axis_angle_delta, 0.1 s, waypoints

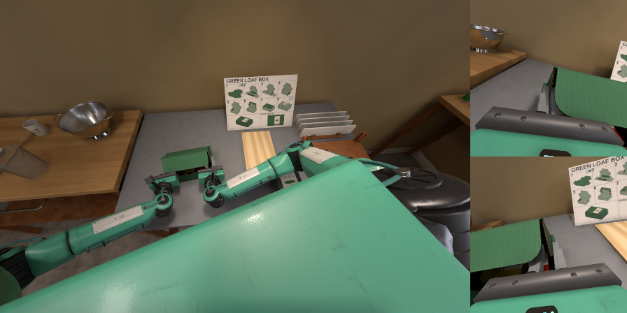R 536 -62 111, 96 -17 -21, -18 -98 -2, 18. L 585 138 116, 98 -14 -16, -13 -99 3, 2. Base. Head -22 57. Camera 120 -25 759, 50 -21 -84, -38 -93 0

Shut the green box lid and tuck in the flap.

right position: -4.8 -1.2 0.2; rotation: 0.19 0.98 0.01 7.2
left position: -0.1 -0.1 -0.2; rotation: 0.48 0.88 -0.03 0.9; gripper: 0.3
base: 0.0 0.0 0.0
head: 0.1 -0.1
